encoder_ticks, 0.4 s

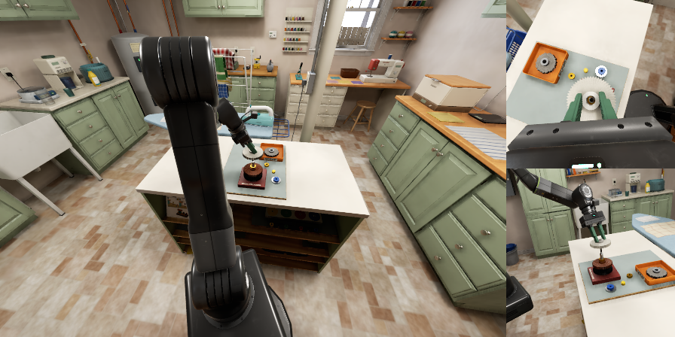R joints 11 30 90 -34 62 -79, 512 -251 213, -4 -49 -87, -100 8 0, 31. Torso joints 481. Camera -90 -30 669, 70 -26 -67, -35 -94 0
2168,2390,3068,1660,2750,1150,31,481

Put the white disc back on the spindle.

2169,2398,3079,1654,2732,1157,0,481
